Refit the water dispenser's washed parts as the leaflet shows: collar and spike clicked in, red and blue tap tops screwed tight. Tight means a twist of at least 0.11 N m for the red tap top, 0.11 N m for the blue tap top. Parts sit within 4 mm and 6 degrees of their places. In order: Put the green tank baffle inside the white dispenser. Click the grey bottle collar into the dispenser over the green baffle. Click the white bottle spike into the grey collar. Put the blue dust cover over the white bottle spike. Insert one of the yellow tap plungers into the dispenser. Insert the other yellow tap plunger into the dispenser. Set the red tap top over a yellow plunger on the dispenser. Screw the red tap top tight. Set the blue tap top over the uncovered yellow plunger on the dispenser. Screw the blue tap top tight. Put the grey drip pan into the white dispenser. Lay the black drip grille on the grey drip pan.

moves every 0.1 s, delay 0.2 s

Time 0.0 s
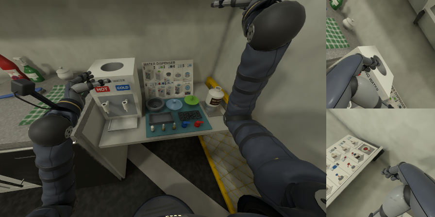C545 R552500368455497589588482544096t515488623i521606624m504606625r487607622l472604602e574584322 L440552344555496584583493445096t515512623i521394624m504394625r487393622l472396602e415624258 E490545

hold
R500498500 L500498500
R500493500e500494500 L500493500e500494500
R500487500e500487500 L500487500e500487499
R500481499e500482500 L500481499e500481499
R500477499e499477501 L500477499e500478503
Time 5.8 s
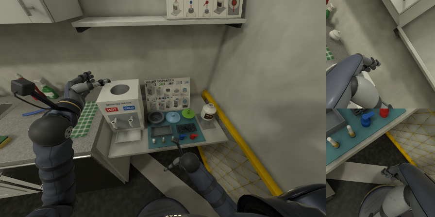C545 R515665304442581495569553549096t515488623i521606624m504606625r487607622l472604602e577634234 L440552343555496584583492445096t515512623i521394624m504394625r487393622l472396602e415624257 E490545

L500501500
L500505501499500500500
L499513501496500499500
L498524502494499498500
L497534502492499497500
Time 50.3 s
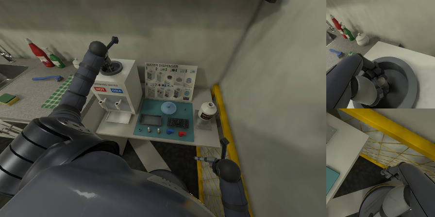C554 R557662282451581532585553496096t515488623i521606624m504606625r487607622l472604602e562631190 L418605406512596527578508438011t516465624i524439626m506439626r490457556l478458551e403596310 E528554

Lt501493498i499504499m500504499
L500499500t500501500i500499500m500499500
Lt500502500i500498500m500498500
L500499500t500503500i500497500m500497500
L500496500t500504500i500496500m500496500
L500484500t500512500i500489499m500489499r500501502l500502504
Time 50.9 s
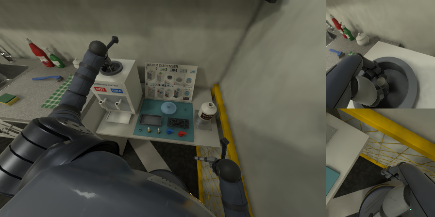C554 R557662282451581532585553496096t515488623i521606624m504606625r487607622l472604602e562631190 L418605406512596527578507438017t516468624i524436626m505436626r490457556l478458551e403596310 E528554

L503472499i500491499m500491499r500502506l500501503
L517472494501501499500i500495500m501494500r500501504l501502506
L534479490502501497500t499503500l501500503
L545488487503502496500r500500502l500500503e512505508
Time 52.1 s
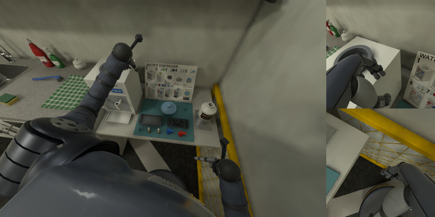C554 R557662282451581532585553496096t515488623i521606624m504606625r487607622l472604602e562631190 L461600394527590536574505432039t515480624i524427626m506426626r490459565l479460559e418605315 E528554

L538533488503503496500r500501501e513519486
L536535489503503495500e510518484
L534538489503503495500e511518481
L531540490503503495500e510518479
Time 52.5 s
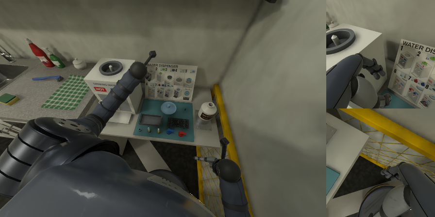C554 R557662282451581532585553496096t515488623i521606624m504606625r487607622l472604602e562631190 L478615389534586539571503430039t515480624i524427626m506426626r490460566l478461560e424614309 E528554

L528542490503503495500e508516478
L525544491503503495500e507515478
L523546492503502496500e506513478
L522547492503502496500e507512480
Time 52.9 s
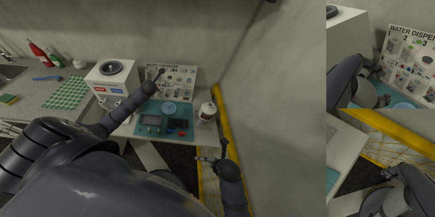C554 R557662282451581532585553496096t515488623i521606624m504606625r487607622l472604602e562631190 L491633385541581541568502427039t515480624i524427626m506426626r490460566l478461560e428621300 E528554

L521547493503503495500e508511481
L520547494503503495500e509510482
L519545495503502496500e512509486
L517539499502501497500e514507492
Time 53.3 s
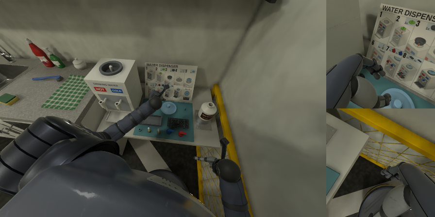C554 R557662282451581532585553496096t515488623i521606624m504606625r487607622l472604602e562631190 L501653382548577542566500425039t515480624i524427626m506426626r490460566l478461560e432626292 E528554

L513530503
L507516503
hold
hold
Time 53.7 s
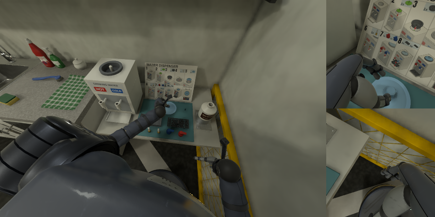C554 R557662282451581532585553496096t515488623i521606624m504606625r487607622l472604602e562631190 L506666382551575543565500424039t515480624i524427626m506426626r490460566l478461560e437628290 E528554

hold
hold
L500500501
L502505503t500501501i500499500m500499500
L505513506500501500500
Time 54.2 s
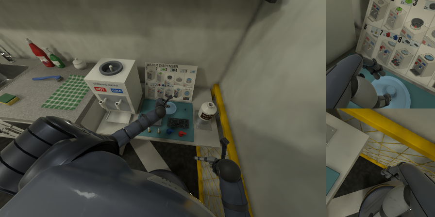C554 R557662282451581532585553496096t515488623i521606624m504606625r487607622l472604602e562631190 L506666383551575543565500424039t515480624i524427626m506426626r490460566l478461560e438628290 E528554

L509519508
L510521509
L509520507
L507516505
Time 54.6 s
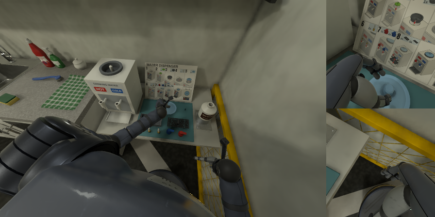C554 R557662282451581532585553496096t515488623i521606624m504606625r487607622l472604602e562631190 L509672386551575543564500423040t515481625i524426626m507425626r490460566l478461560e443629291 E528554

L504510503
hold
hold
hold
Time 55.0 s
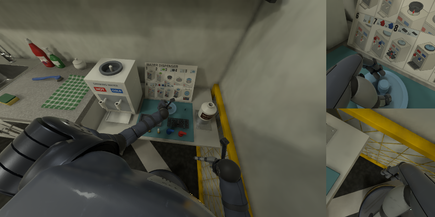C554 R557662282451581532585553496096t515488623i521606624m504606625r487607622l472604602e562631190 L512678388551575543564500423040t515481625i524426626m507425626r490460566l478461560e447629292 E528554

L500500500
Lt500494500i500505500m500505500
Lt500486500i500513500m500513500
Lt500486500i500513500m500513500
Lt500497499i500502499m500503499
Lt501493497i499502498m499502498r500500499l501499499
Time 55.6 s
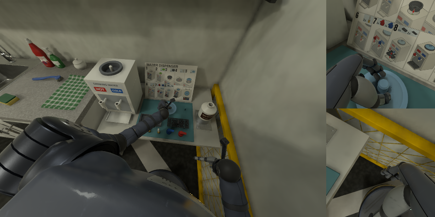C554 R557662282451581532585553496096t515488623i521606624m504606625r487607622l472604602e562631190 L512678388551575543564500423024t515473625i524434626m507433626r490460566l478461560e447629292 E528554

Lt502487496i499505498m499505497r500500497l501500497
L500498500t502484495i499508498m499507497l501500497
L500487500r500500497l501500497e494498503
L498474501t501485496i499508498m500508498r500500497l501499497e490497504
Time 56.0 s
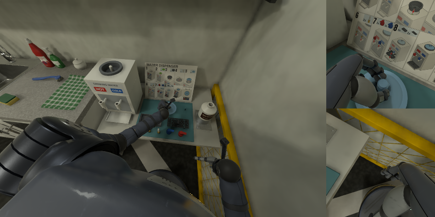C554 R557662282451581532585553496096t515488623i521606624m504606625r487607622l472604602e562631190 L512678388551575543564500423021t515471624i524435625m506434625r490460565l479461559e447629292 E528554

L493463502500498500500t501485495m500508497e488497504
L487456503500497500500i498509498r500500497l500500498e486496504
L482451505500496500500r500499497l500500498e485495506
L478451506500495500500l500500498e486494507
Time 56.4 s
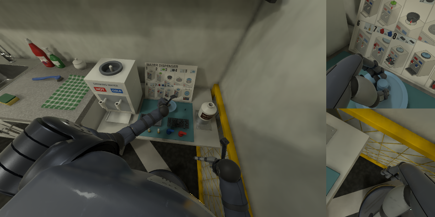C554 R557662282451581532585553496096t515488623i521606624m504606625r487607622l472604602e562631190 L510668388550575544565500424019t515469624i524436625m506435625r490460561l479460555e443628293 E528554

L476452506499494500500e488494509
L476451506499494500500r500499498l500499498e490493511
L476451506500494500500e492492513
L476451506500494500500e494491514
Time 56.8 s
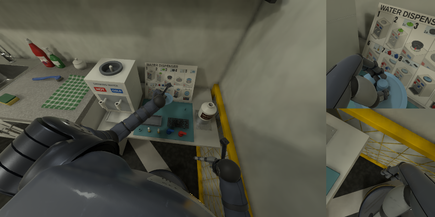C554 R557662282451581532585553496096t515488623i521606624m504606625r487607622l472604602e562631190 L500645390547575547572500430019t515470624i524436625m506435625r490459558l479460553e436625297 E528554

L476452506500494501500r500499499l500499499e495490516
L476451506500494501500e497489518
L475452507499494500500e497488519
L474453507499494500500e497487520
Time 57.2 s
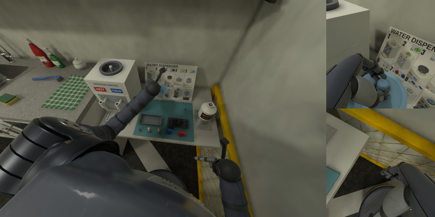C554 R557662282451581532585553496096t515488623i521606624m504606625r487607622l472604602e562631190 L489624393542575551577500437019t515470624i524436625m506435625r490458556l478459551e433621304 E528554

L470455507500494500500e495485520
L468457508500494500500e493484519
L465459508500494501500e492483518
L463461508500494501500e490482516
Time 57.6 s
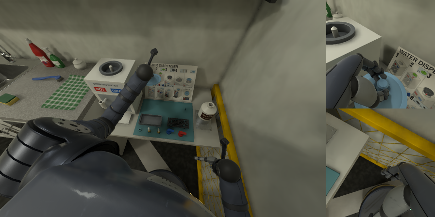C554 R557662282451581532585553496096t515488623i521606624m504606625r487607622l472604602e562631190 L477604396537575554583499444019t515470624i524436625m506435625r490458556l478458551e431614312 E528554

L460465509500494500500e487482514
L457469510499494500500t500485496r499499500e485482512
L454475509499493500500e483484507
L451480509500493501500
